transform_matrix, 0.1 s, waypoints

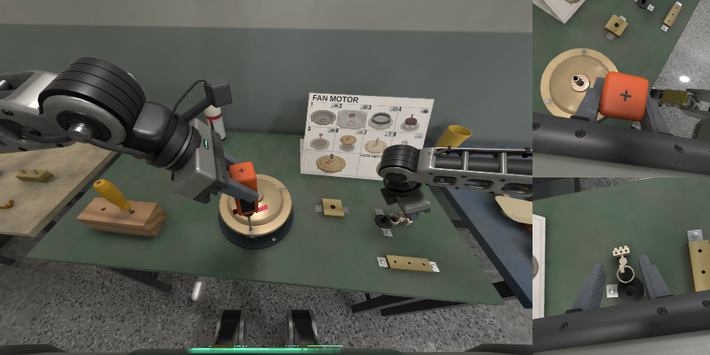R 375 -387 79, 1 -58 -81, -100 -1 -1, 44. L 318 34 251, 17 -60 -79, -96 -27 -1, 42. Base. Head 0 49. Camera 117 0 496, 66 0 -75, 0 -100 0
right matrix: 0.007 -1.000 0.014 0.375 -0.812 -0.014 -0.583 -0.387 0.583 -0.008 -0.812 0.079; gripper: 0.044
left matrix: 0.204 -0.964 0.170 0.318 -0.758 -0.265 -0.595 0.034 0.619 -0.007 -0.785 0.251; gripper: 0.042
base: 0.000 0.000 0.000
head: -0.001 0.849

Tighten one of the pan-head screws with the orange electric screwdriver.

right matrix: 0.008 -1.000 0.013 0.376 -0.812 -0.014 -0.583 -0.387 0.583 -0.006 -0.812 0.079
left matrix: 0.207 -0.964 0.165 0.318 -0.755 -0.265 -0.599 0.033 0.622 0.000 -0.783 0.244; gripper: 0.032
head: -0.001 0.846
